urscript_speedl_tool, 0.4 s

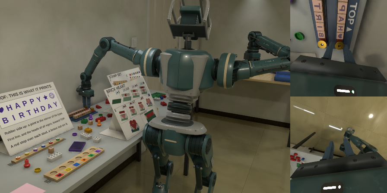R 631 288 1623, 0 100 1, 6 1 -100, 31. L -395 589 1838, -1 100 0, -79 -1 62, 32. Base. Camera 633, 1 27 96, 100 -2 0

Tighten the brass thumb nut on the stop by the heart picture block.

speedl(in_tool([0.000, 0.000, 0.000, 0.00, 0.00, 0.00]), a=5) # right
rq_move(183) # right
speedl(in_tool([0.003, 0.009, 0.000, 0.00, -0.01, -1.91]), a=5) # left
rq_move(182) # left
set_base([0.000, 0.000, 0.000])
